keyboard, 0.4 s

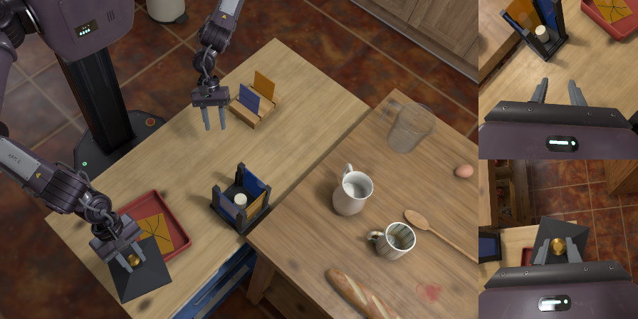R -208 1103 302, 34 87 -35, -71 0 -70, 29. L -21 1197 765, 16 80 -58, -97 25 7, 40. Base. Camera 1353, 4 88 47, 100 -5 0

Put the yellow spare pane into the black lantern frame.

R> x29 L> d48 r13 w62 i1 q15 j5 x3
